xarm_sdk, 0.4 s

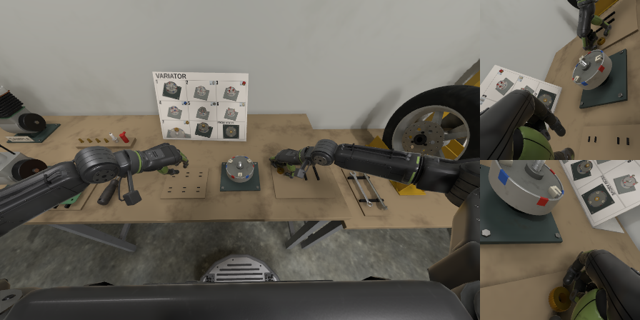R 482 -181 787, 0 0 -100, 70 71 1, 26, tips 16 18 107, 16 75 107, 6 44 74, -10 40 66, -21 39 60. L 416 196 909, 30 -8 -95, -54 80 -24, 8, tips 15 -31 124, 15 -63 125, 6 -44 74, -10 -40 66, -21 -39 60. Base. Head -1 51. Camera 98 -1 1352, 62 -1 -78, -2 -100 0
right.set_servo_cartesian([481.6, -180.5, 787.5, 179.7, 0.1, 135.2])
right.set_gripper_position(234)
right.move_thumb(16.0, 18.2, 106.7)
right.move_index(16.2, 75.4, 107.4)
right.move_middle(5.7, 43.9, 74.4)
right.move_ring(-10.0, 40.4, 65.8)
right.move_little(-21.0, 38.7, 59.9)
left.set_servo_cartesian([416.1, 196.3, 909.1, -165.7, 11.5, -143.0])
left.set_gripper_position(68)
left.move_thumb(14.9, -30.7, 124.3)
left.move_index(15.2, -63.0, 124.9)
left.move_middle(6.3, -43.8, 74.1)
left.move_ring(-10.1, -40.0, 66.0)
left.move_little(-21.4, -39.3, 59.7)
base.move(0.0, 0.0, 0.0)
head.move(-0.9, 51.4)

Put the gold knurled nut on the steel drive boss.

right.set_servo_cartesian([481.7, -180.4, 787.7, 179.6, 0.1, 135.1])
right.set_gripper_position(167)
right.move_thumb(17.0, 23.2, 106.7)
right.move_index(17.2, 70.3, 107.4)
right.move_middle(5.7, 43.9, 74.5)
right.move_ring(-10.0, 40.4, 65.6)
right.move_little(-21.1, 39.1, 59.5)
left.set_servo_cartesian([415.9, 196.2, 909.2, -165.7, 11.5, -143.0])
left.set_gripper_position(69)
left.move_thumb(15.0, -30.8, 124.4)
left.move_index(15.4, -64.3, 125.8)
left.move_middle(6.3, -43.7, 74.1)
left.move_ring(-10.2, -40.2, 65.6)
left.move_little(-21.1, -39.4, 59.7)
base.move(-0.1, -0.2, 0.0)
